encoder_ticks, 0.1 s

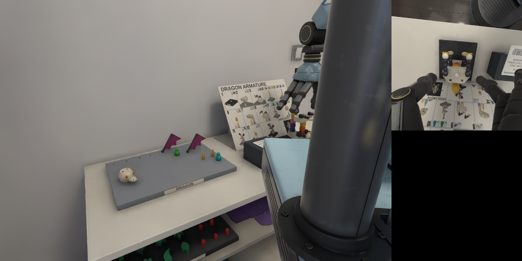R joints 27 35 36 106 -28 48 -107, 699 0 188, 0 0 -100, -64 77 0, 91, tips 0 -59 176, 30 124 157, 0 56 178, -30 122 159. Torso joints 516. Camera -233 291 409, 93 17 -34, 17 -98 -4
2360,2447,2461,3253,1735,2595,832,91,0,-59,176,30,124,157,0,56,178,-30,122,159,516

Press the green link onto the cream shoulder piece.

2354,2462,2452,3258,1722,2577,837,91,0,-59,176,30,124,157,0,56,178,-30,126,155,516
